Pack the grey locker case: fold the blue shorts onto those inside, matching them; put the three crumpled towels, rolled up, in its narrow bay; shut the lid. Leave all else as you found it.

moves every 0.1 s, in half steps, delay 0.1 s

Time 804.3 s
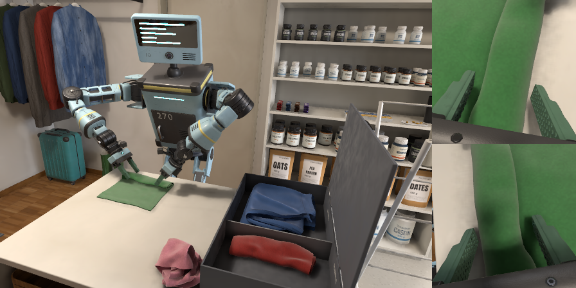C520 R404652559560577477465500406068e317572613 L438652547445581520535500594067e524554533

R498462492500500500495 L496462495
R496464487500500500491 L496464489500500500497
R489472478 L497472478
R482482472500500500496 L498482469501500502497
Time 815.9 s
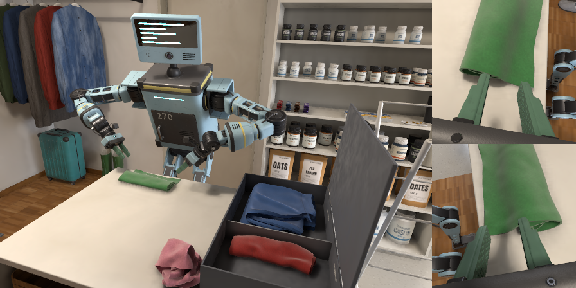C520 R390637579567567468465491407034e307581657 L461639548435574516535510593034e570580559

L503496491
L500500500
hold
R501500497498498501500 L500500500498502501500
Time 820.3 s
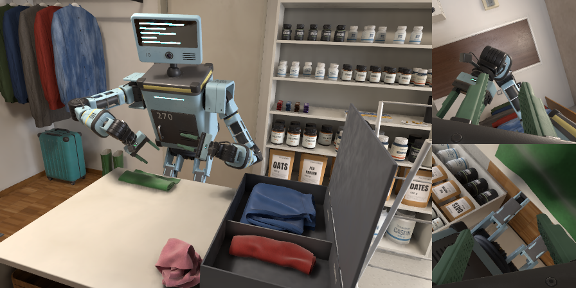C520 R427630566558573536436568464080e333581595 L463597535403477505522418553037e551636595

R491518480463464523504 L504494511444504504503
R491516478466464524500e529460472 L506496513447504505500
R489514478468466523503 L506498513449504504500
R490508476470468523500 L506498513451506505500
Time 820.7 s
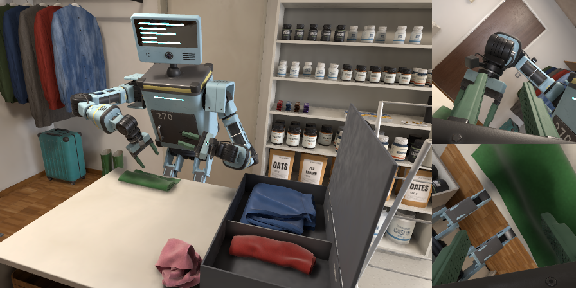C520 R425634562535590526441543431087e339574588 L464595537404479517526447581040e546639592

R490506476471470522504 L504500511455506504500
R490506476472472524500 L506500511458504506500
R492504475474472523503 L506500511458506506500
R493500477478474522500 L506500511460506505500
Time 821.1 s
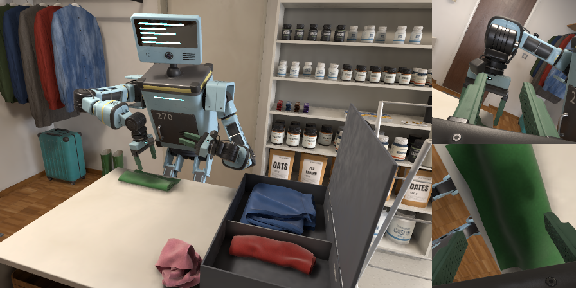C520 R423635557514598511454516413094e345567584 L465595540406483528531479593040e543639588

R493498477480478521500 L505500509464506506500
R495500485485488513500 L504500505478504505500
R499500496496496506500
R500500500
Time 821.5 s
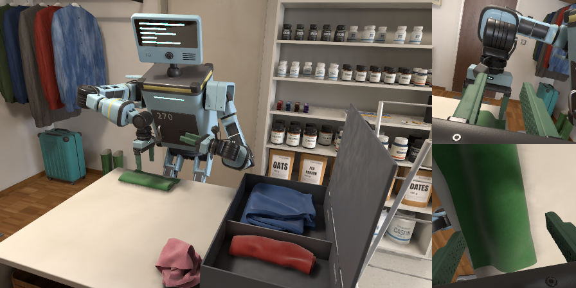C520 R422635553500600500465500406094e350562581 L466595541407486535535500594040e540639585

hold
hold
R500514500
R502530499
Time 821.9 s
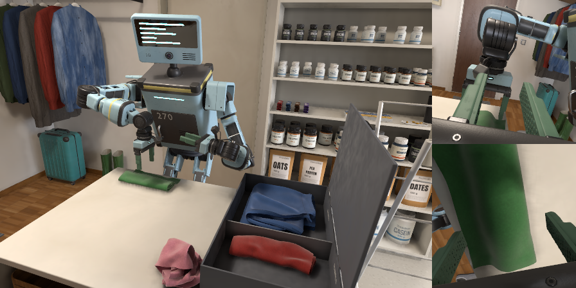C520 R422636553500600500465500406094e351562581 L466595541407486535535500594040e540639585

R501540497
R499542498
R500544500499502498500e504520499
R500548500499502498497e506520498
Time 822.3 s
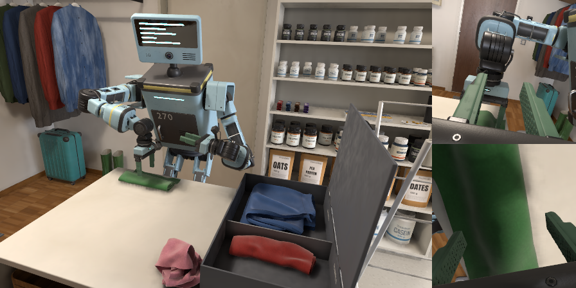C520 R422644553500600500465500406094e352567580 L466595541407486535535500594040e540639585

R500546500
R500546500
R502540499
R500536500
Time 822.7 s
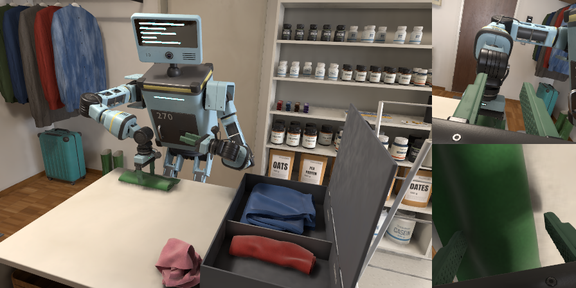C520 R422654552501600500465500407091e353572580 L466595541407486535535500594040e540639585

R500522500
hold
R500500500
hold
R500500500500500500496
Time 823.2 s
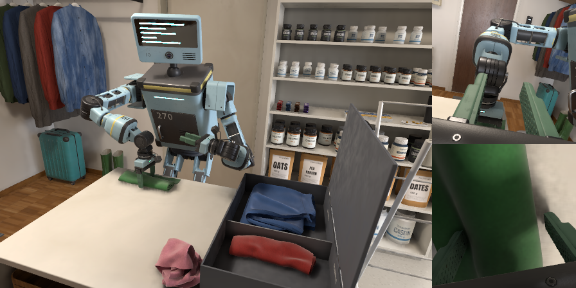C520 R422658553501600500465500406091e354575579 L466595541407486535535500594040e540639585

R498500501
R497500499501498502496
hold
R499500498500500500496
